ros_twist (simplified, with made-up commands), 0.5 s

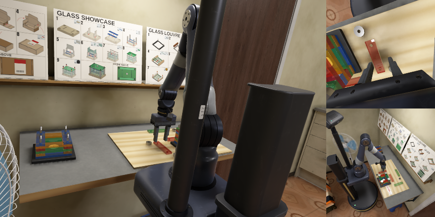R 369 -59 60, 1 0 -100, 2 100 0, 44. Base. Camera -428 488 463, 80 -54 -26, -52 -84 14

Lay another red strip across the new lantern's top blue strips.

twist: {linear: {x: -0.010, y: -0.027, z: -0.015}, angular: {x: 0.00, y: 0.00, z: 0.00}}
gripper: {position: 0.044}
cmd_vel: {linear: {x: 0.000, y: 0.000}, angular: {z: 0.000}}
